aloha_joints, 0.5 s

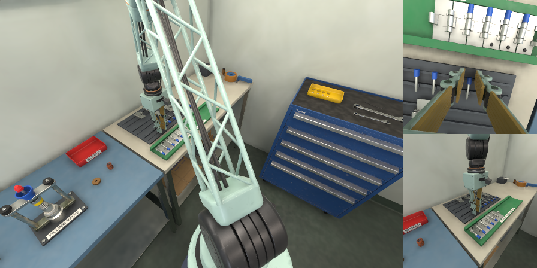R joints 28 42 111 0 27 -30, 664 -337 40, -1 0 -100, -3 100 0, 26. Torso joints 153. Camera 28 143 726, 42 -58 -70, -81 -58 0
[0.489, 0.727, 1.943, -0.001, 0.477, -0.522, 0.15, 0.153]

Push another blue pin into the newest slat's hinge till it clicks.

[0.488, 0.731, 1.946, -0.003, 0.464, -0.523, 0.00, 0.153]
